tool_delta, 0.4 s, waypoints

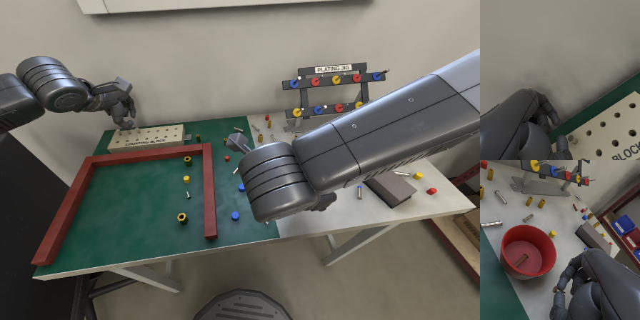R 111 369 187, 0 100 0, 80 0 59, 0, tips 17 36 106, 19 53 108, 7 44 65, -10 41 58, -21 41 52. L -322 341 439, 3 99 12, 12 11 -99, 7, tips 17 -31 106, 18 -63 108, 6 -43 74, -10 -40 66, -21 -39 60. Base. Camera 406, -1 76 64, 100 2 0

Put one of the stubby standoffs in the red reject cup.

R546520473500501446500t501505498i501495497m500501498r500501499l500501499 L500500500500500500499t500500500i500500500m500500500r500500500l500500500 B500500500
